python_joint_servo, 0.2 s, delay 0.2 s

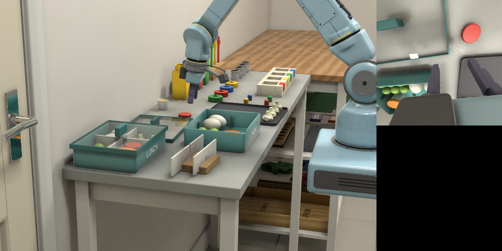R joints 7 32 -1 110 -6 33 -23, 561 -59 78, 15 0 -99, 9 -100 1, 51. Torso joints 520. Base. Camera 54 1686 516, 27 -92 -28, -96 -28 0
arm.servo_j([0.115, 0.567, -0.012, 1.927, -0.100, 0.583, -0.402])
arm.gripper.move(0.051)
torso.move(0.520)
base.move(0.000, 0.000, 0.000)

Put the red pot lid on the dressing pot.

arm.servo_j([0.177, 0.661, -0.046, 1.762, -0.048, 0.619, -0.351])
